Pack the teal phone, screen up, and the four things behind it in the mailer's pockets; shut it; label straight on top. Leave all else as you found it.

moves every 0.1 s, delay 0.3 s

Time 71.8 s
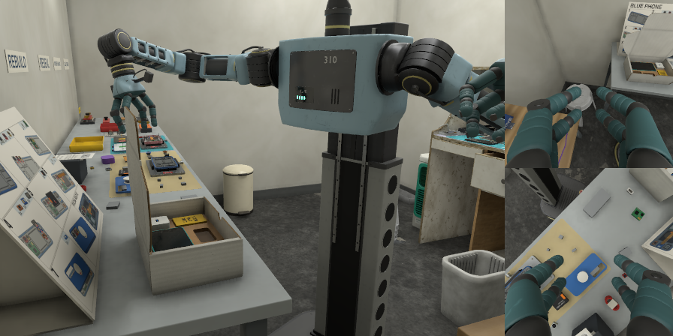C515 R417538509524596488459499409069t518457631i519542631m481543631r481458631e447500577 L573517375428557461452500588020t519518631i519482631m481482631r481518631e645535445

hold
hold
hold
R502500499
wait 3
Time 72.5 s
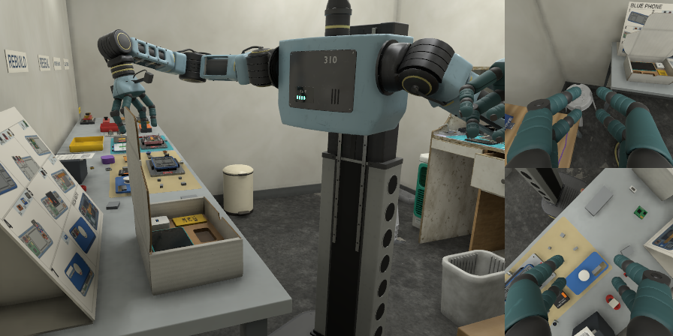C515 R417538509524596489459500409069t518457631i519542631m481543631r481458631e447500577 L573517375428557461452500588020t519518631i519482631m481482631r481518631e645535445

hold
B503497503
B512488512
B523477524
B530470531
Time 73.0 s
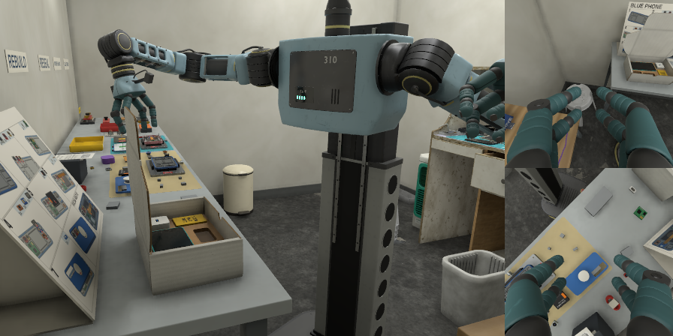C515 R417538509524596489460499408069t518457631i519542631m481543631r481458631e446500576 L574517375428557460452500588020t519518631i519482631m481482631r481518631e645535446

B529471530
B522478523
B510489511
hold
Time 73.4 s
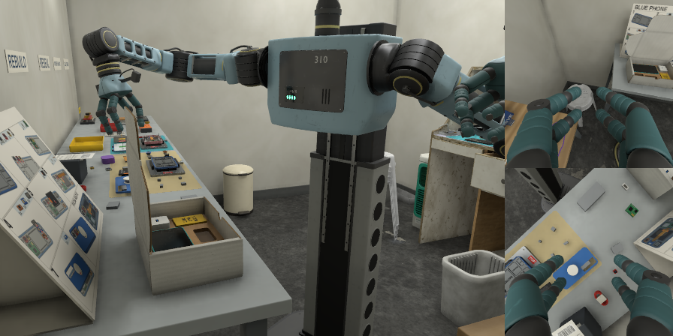C515 R404538499525596490466499406069t518457631i519542631m481543631r481458631e426500568 L569517377431557456446500584020t519518631i519482631m481482631r481518631e634535453

hold
hold
hold
hold
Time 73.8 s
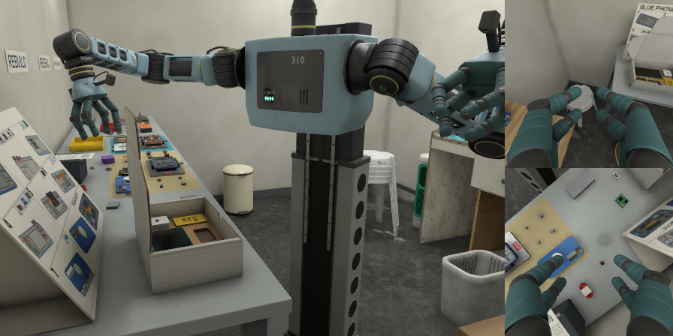C515 R399538495525596491469500405069t518457631i519542631m481543631r481458631e421500566 L567517377432557454444500583020t519518631i519482631m481482631r481518631e631535455

hold
hold
hold
R498502510500498501500
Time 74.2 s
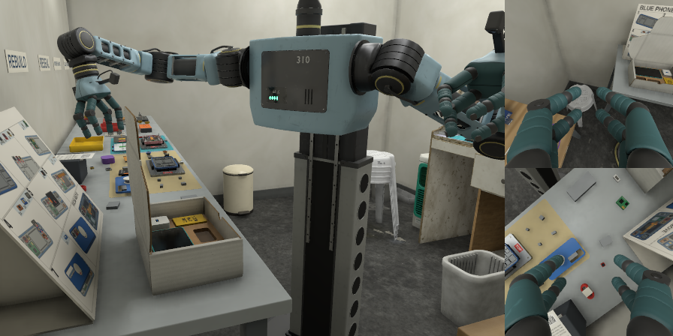C515 R398539495525596491469500405069t518457631i519542631m481543631r481458631e421500565 L567517377432557454444500583020t519518631i519482631m481482631r481518631e632535454

R493505521500495502500
R486510538501492503500
R481514553501489504500
R478516565501486505500
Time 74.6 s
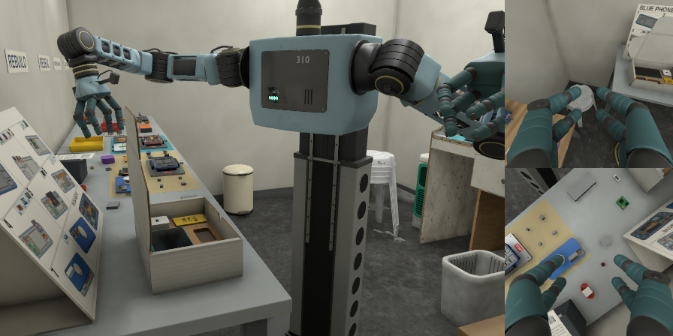C515 R398539496525597492470499405069t518457631i519542631m481543631r481458631e422500567 L567517377432557454444500583020t519518631i519482631m481482631r481518631e632535454

R476518571501485505500
R475518574501484505500
R474518575502484505500
R474518575502484506500
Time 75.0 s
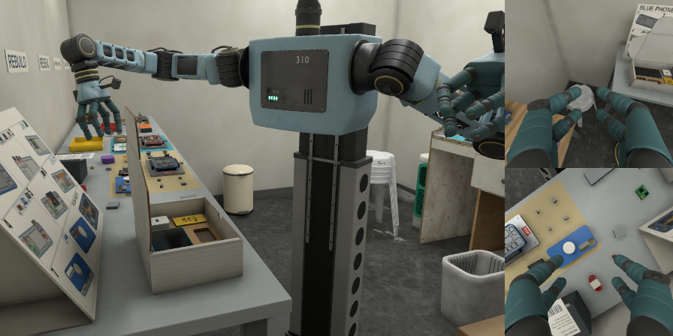C515 R392543512522598495481499402069t518457631i519542631m481543631r481458631e428498576 L567517377432557454444500583020t519518631i519482631m481482631r481518631e632535454

R474518575501485506500
R474518575501484506500e518495516
R474518575500484506500e517498514
R474518576500483507500
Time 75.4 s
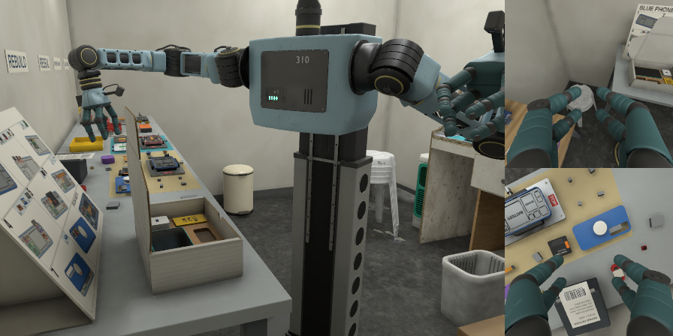C515 R384549534517599499498499400069t518457631i519542631m481543631r481458631e435495583 L567517377432557454444500583020t519518631i519482631m481482631r481518631e632535454

R474518576500483507500
R473518576500483507500
R474518574500482507500
R474518572499482507500
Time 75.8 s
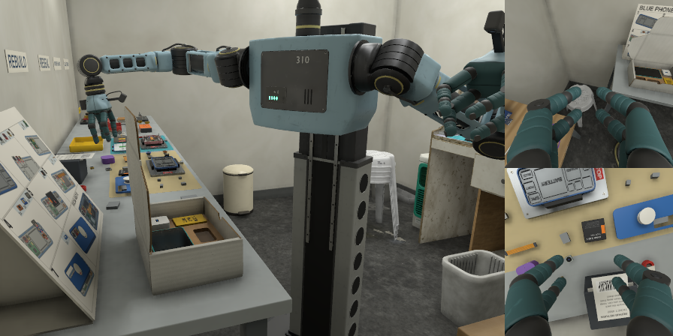C515 R375555558511599500515498401069t518457631i519542631m481543631r481458631e440494587 L567517377432557454444500583020t519518631i519482631m481482631r481518631e632535454

R476519566499483507500
R481518553500486506500
R486517538500490505500
R492512522
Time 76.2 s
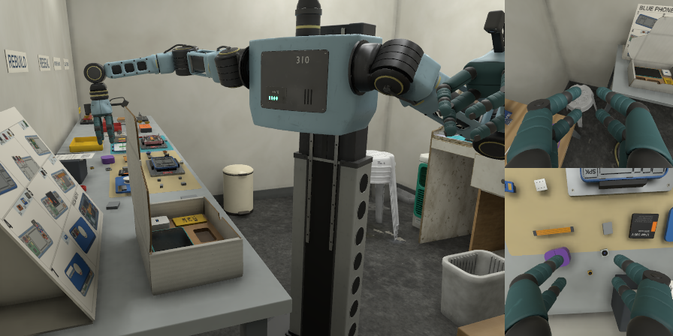C515 R366562583504600500536498407069t518457631i519542631m481543631r481458631e439495587 L567517377432557454444500583020t519518631i519482631m481482631r481518631e632535454

hold
hold
R500500500501499501500
hold
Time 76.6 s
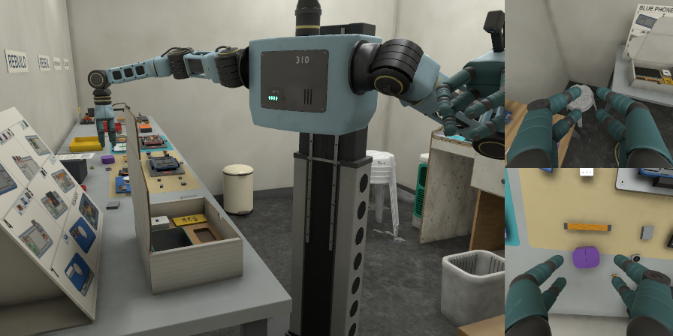C515 R362566593501600499544499410069t518457631i519542631m481543631r481458631e437497585 L567517377432557454444500583020t519518631i519482631m481482631r481518631e632535454

hold
hold
hold
hold
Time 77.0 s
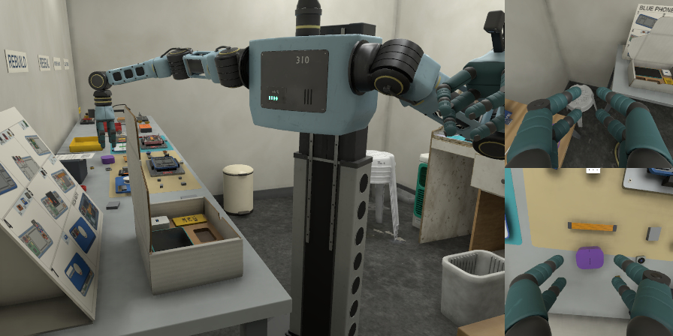C515 R362566593500600500545500411069t518457631i519542631m481543631r481458631e437497585 L567517377432557454444500583020t519518631i519482631m481482631r481518631e632535454

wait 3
R500505498499499500500
R500511498499498500500
R499520497499497500500
R499525498500496500500
R499527498
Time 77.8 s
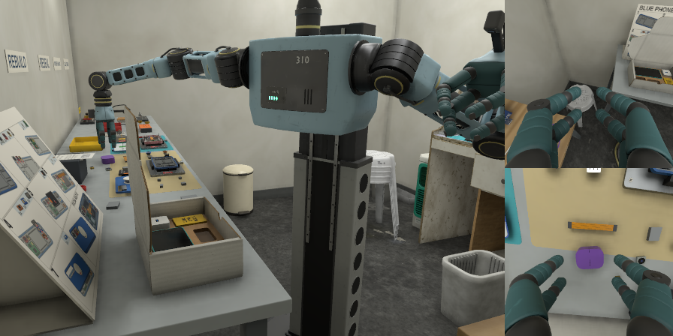C515 R362568593500600499545500411069t518457631i519542631m481543631r481458631e436497585 L567517377432557454444500583020t519518631i519482631m481482631r481518631e632535454

R500525499
R501522499
R501518500
R501512500
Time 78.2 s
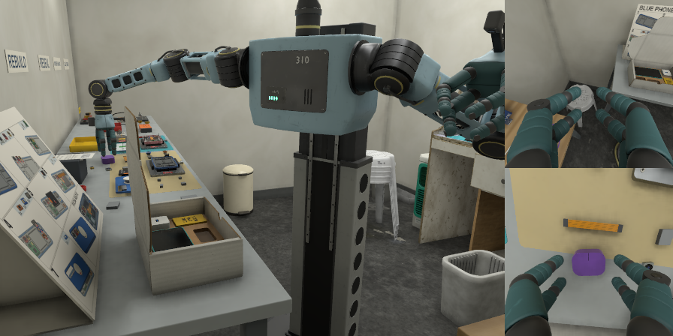C515 R361576592500600499548499413069t518457631i519542631m481543631r481458631e434499582 L567517377432557454444500583020t519518631i519482631m481482631r481518631e632535454

hold
hold
Rt500505500i500494500m500494500r500506500
Rt500511500i500488500m500488500r500512500
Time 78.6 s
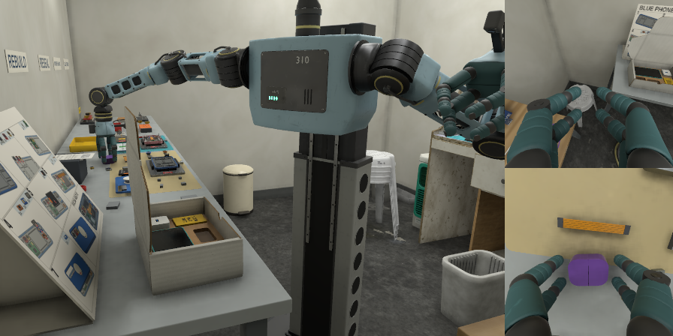C515 R361581592500600499549500413069t518457631i519542631m481543631r481458631e433500581 L567517377432557454444500583020t519518631i519482631m481482631r481518631e632535454

Rt500511500i500488500m500488500r500512500
Ri500493500m500493500r500507500
Rt500504499i500493499m500493499r500507499
Rt500508498i500486497m500486497r500514497
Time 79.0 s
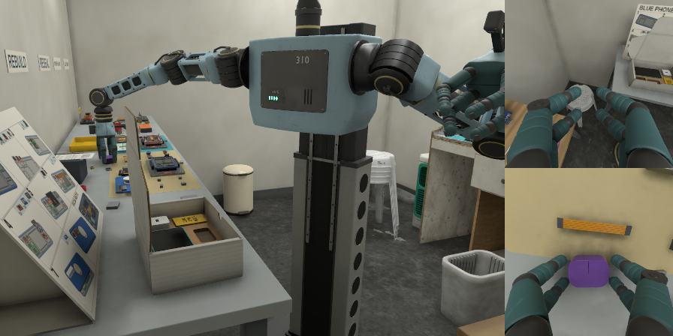C515 R361581592500600499549500413051t518466631i519534631m481534631r481466631e433500581 L567517377432557454444500583020t519518631i519482631m481482631r481518631e632535454

Rt500513497i500479495m500479495r500521495
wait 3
R501490498
R503482495
R507475489
R513473480
